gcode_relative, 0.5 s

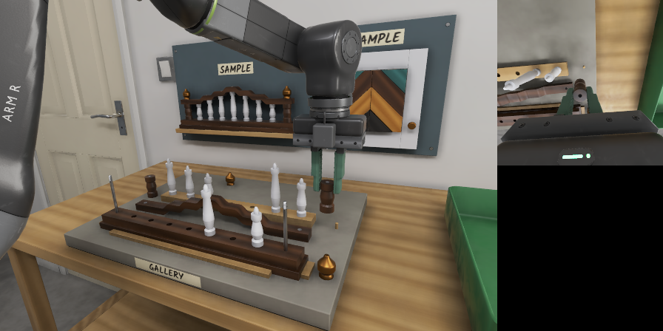R 374 -430 131, 0 0 -100, -40 -92 0, 24. Camera -130 -328 327, 95 7 -30, 5 -100 -5

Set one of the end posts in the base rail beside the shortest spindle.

G91 G1 X-69.8 Y63.7 Z68.8 A0.0 B0.0 C0.0 S0.2
